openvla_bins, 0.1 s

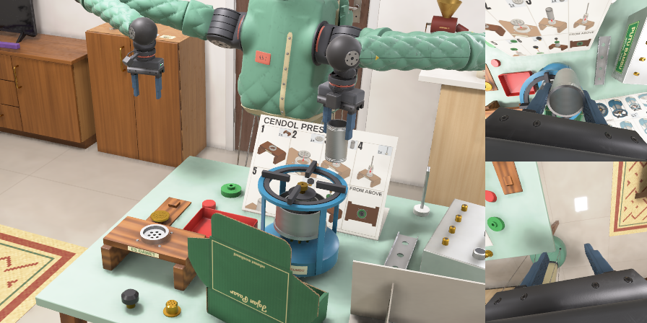R -314 -225 2011, -1 89 46, -96 -14 26, 69. L 247 -79 1582, -1 89 46, 76 30 -58, 56. Base. Camera 992, 1 -89 -45

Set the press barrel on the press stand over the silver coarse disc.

128 128 128 128 128 128 159 104 131 122 128 104 115 106 128 128 128
